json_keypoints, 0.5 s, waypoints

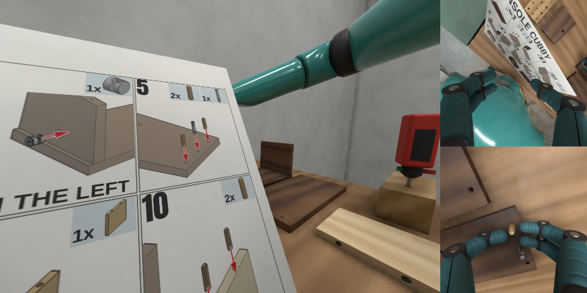R 497 -280 25, -2 0 -100, 28 96 -1, 17, tips 0 -17 129, 12 17 131, -12 17 130. L 245 86 386, 2 1 -100, 65 -76 1, 54, tips 0 36 145, 12 -35 147, -12 -35 147. Base. Camera 174 -52 202, 82 -56 -14, -57 -83 0
{"right": {"points": [499.2, -279.4, 145.4, 491.4, -297.2, 25.6, 501.9, -261.9, 25.3], "thumb": [0.0, -17.2, 129.0], "index": [11.5, 16.8, 131.0], "middle": [-11.5, 16.5, 130.4]}, "left": {"points": [242.3, 85.4, 506.0, 268.7, 57.9, 386.4, 221.1, 114.2, 385.7], "thumb": [0.0, 35.9, 145.3], "index": [11.5, -35.3, 146.8], "middle": [-11.5, -34.6, 146.6]}, "base": [0.0, 0.0, 0.000]}

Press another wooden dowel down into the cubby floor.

{"right": {"points": [496.0, -268.9, 167.6, 489.6, -287.6, 47.8, 500.0, -252.3, 47.4], "thumb": [0.0, -16.8, 129.0], "index": [11.5, 17.0, 131.0], "middle": [-11.5, 16.7, 130.4]}, "left": {"points": [242.3, 85.3, 506.0, 268.9, 57.8, 386.4, 220.9, 114.3, 385.7], "thumb": [0.0, 36.1, 145.3], "index": [11.5, -35.6, 146.9], "middle": [-11.5, -35.7, 146.6]}, "base": [0.0, -0.1, 0.000]}
